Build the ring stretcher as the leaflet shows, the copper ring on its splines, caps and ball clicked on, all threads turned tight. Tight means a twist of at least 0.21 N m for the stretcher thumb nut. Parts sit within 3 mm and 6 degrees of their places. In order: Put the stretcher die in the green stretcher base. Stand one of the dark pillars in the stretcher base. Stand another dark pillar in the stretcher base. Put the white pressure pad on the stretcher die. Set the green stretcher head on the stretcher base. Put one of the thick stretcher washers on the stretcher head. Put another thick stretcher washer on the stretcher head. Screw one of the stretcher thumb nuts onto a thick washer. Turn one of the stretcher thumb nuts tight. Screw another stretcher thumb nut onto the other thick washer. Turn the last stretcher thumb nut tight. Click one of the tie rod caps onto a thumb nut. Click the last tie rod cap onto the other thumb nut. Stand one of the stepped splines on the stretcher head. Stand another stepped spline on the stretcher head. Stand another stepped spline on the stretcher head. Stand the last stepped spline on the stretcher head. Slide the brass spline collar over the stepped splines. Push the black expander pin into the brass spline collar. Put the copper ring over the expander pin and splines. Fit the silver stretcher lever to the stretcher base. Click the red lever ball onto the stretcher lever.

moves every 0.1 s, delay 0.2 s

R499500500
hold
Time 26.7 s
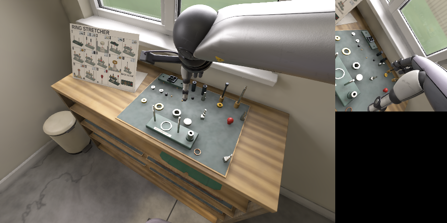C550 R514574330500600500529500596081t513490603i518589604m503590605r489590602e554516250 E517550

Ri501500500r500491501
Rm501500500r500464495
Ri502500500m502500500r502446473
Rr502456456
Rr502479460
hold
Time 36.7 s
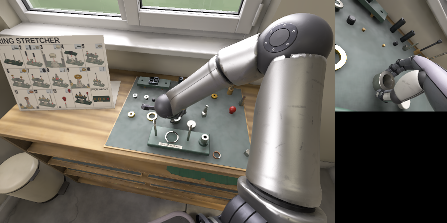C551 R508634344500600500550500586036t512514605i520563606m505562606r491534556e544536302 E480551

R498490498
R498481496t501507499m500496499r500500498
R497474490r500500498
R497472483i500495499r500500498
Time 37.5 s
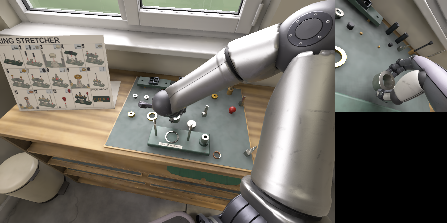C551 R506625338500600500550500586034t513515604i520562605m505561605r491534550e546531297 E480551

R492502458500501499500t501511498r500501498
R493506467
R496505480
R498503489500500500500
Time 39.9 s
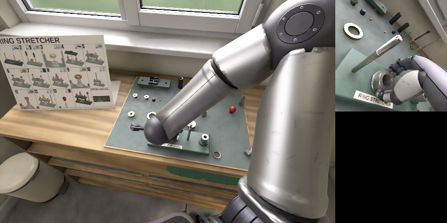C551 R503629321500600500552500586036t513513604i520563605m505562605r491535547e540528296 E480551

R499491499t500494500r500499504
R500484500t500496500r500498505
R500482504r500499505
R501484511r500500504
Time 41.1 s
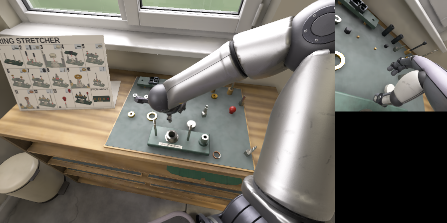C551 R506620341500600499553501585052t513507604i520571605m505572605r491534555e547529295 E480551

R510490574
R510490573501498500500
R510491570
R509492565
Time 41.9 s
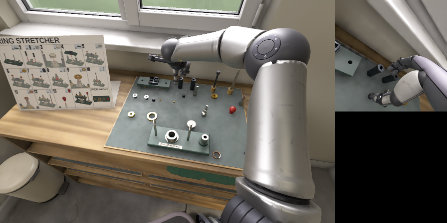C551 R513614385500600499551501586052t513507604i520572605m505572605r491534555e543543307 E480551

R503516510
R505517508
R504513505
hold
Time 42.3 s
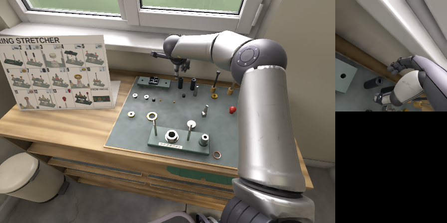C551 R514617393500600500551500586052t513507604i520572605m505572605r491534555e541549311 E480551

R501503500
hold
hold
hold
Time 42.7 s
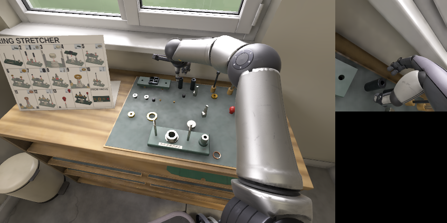C551 R515620394500600500550500586052t513507604i520572605m505572605r491534555e540551312 E480551

R500505499t500505500i500496500m500496500
R500511499t500506500i500495500m500495500
R500515499i500495500m500495500
R500514499t500505500i500495500m500495500
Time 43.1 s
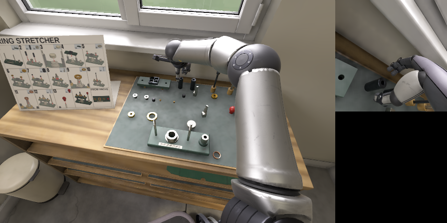C551 R515621395500600500551500586049t513509604i520570605m505570605r491534555e540551312 E480551

R499511499t500504500i500495500m500495500
R499508498t500504500i500495500m500495500
Rt500504500i500495500m500495500
R500502499t500504500i500495500m500495500
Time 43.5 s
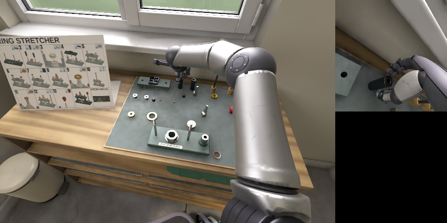C551 R515626395500600500550500586037t513514604i520563605m505563605r491534555e540554313 E480551

Rt500504500i500495500m500495500
Rt500504500i500495500m500495500
Rt500504500i500495500m500495500
Rt500504500i500495500m500495500
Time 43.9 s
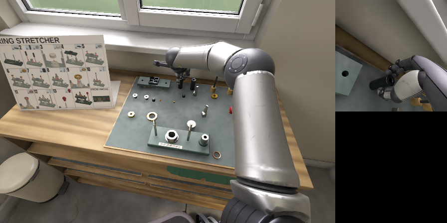C551 R515627395500600500550500586025t513519604i520557605m505557605r491534555e540554313 E480551

Rt500504500i500495500m500495500
Rt500504500i500495500m500495500
Rt499500500i500499500m500499500
Rt500505499i499498499m500498499
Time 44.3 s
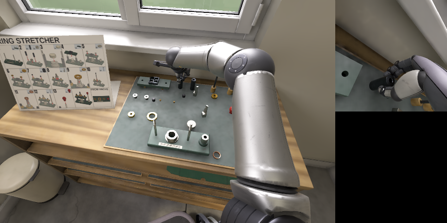C551 R516627395500600500551500586017t513522605i520553606m505552606r491534555e540554313 E480551

Rt501510497i499496498m500497498r500500498
R499498498t501511497m500496498
R499491498t501511497i499494498m500495498r500500497
R499483499
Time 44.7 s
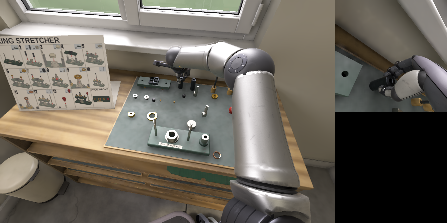C551 R516627395500600500551500586016t513524604i520552605m505551605r491534554e540554313 E480551

R499475499t501509498r500500498
R499472498r500500498
R498475496
R497479492r500500498
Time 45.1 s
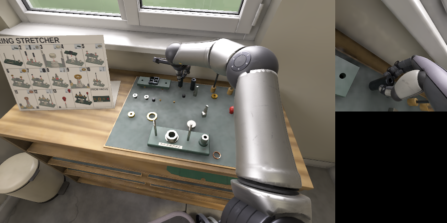C551 R515622394500600500551500586015t513524604i520552605m505551605r491534552e540553312 E480551

R494483485500499499500
R491483476t501510497i499495499r500501498
R487481466500498500500
R484478457500497500500
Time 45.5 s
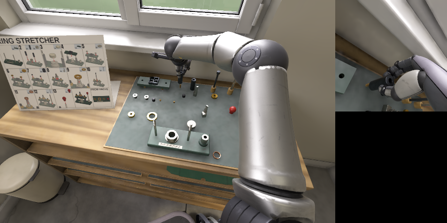C551 R514616392500600500550500587015t513524604i520552605m505551605r491534550e541549310 E480551

R481474448500496500500i499494498r500501498
R479472441499496500500
R476471436499496500500
R475471434499496500500
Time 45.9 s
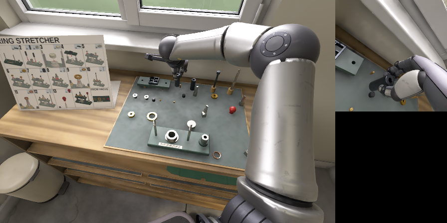C551 R509610379500600501547499588015t513524604i520552605m505551605r491535548e545540305 E480551

R475471433500495500500e506469469
R475471433500495500500
R475472433500495499500
R475472433499496499500
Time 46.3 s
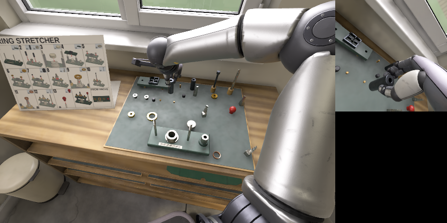C551 R502601359500600501543500590015t513524604i520551605m505551605r491536547e548530296 E480551

R476474437499496499500
R478477441499496500500e505490483
R481480449499496500500e508498493
R484484457499497500500e508503501
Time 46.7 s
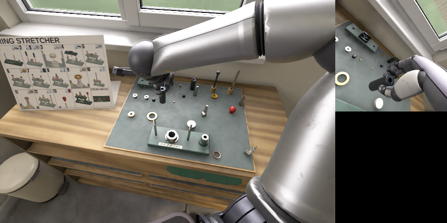C551 R494593339500600501539499592015t513524604i520551605m505551605r491536547e549522287 E480551

R487488467e505504503
R490493476e503504505
R493501485499499500500e501506507
R496508492e501507510
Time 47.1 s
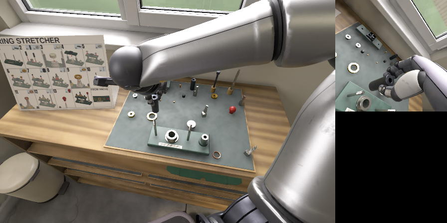C551 R489588326500600500536500593015t513524604i520551605m505551605r491536547e551522285 E480551

R498514497
R499516498
R499512499
R499507499
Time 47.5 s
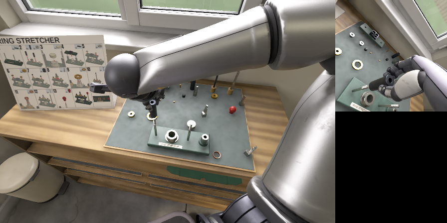C551 R488590323500600499535500594015t513524604i520551605m505551605r491536547e551523288 E480551

hold
hold
hold
hold
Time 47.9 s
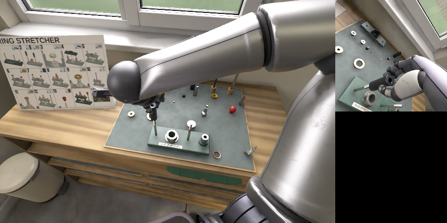C551 R488593323500600499535500594015t513524604i520551605m505551605r491536547e551524289 E480551

R500500499502500501500
R500501500503500501500
R500502500
hold
R500503499501500500500
R500504499
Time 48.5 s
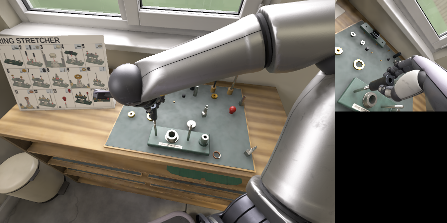C551 R488594324499600502535499594015t513524604i520551605m505551605r491536547e551524289 E480551

R500505499
R499505499
hold
hold
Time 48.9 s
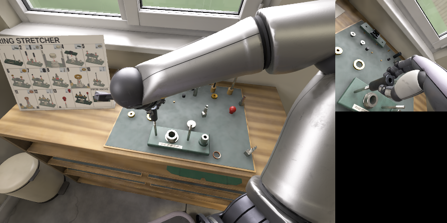C551 R488595323499600502535498594015t513524604i520551605m505551605r491536547e551524289 E480551

hold
hold
R499509499
R499521499
R499535499
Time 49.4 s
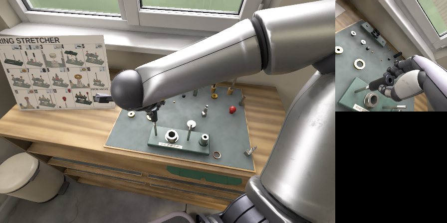C551 R488596323499600502535498594015t513524604i520551605m505551605r491536547e550524289 E480551

R499544500
R500548499
R500548499
R500541499
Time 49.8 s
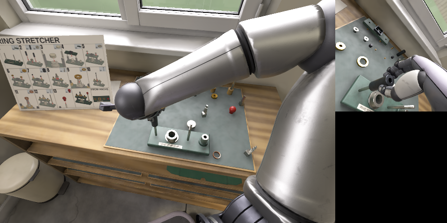C551 R488605324499600502535498594015t513524604i520551605m505551605r491536547e547526293 E480551

R500532499
R499519499
hold
hold
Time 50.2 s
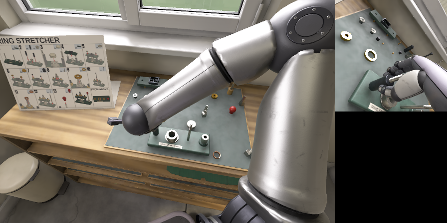C551 R488619324499600502535498594015t513524604i520551605m505551605r491536547e541530298 E480551

hold
R500500499
hold
Rt500507499i499496499
Rt500502500i500499500m500499500
R499500499500501500500t500499500i500501500m500501500
